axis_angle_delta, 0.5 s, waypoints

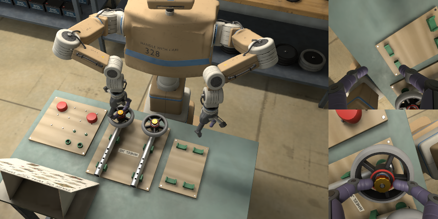R 320 -181 89, 0 0 -100, -83 55 0, 32, tips 0 -25 130, 0 24 131. L 399 219 171, 0 0 -100, 79 -62 0, 57, tips 0 37 146, 0 -36 147. Base. Camera 1173 145 1344, -59 -8 -81, -15 99 1

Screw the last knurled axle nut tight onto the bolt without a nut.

right position: 0.0 0.0 0.0; rotation: 0.00 0.00 1.00 61.7; gripper: 3.2; thumb: 0.0 0.0 0.0; index: 0.0 0.0 0.0
left position: 0.0 0.0 0.0; rotation: 0.07 0.06 1.00 0.5; gripper: 5.7; thumb: 0.0 0.0 0.0; index: 0.0 -0.1 0.0
base: 0.0 0.0 0.0
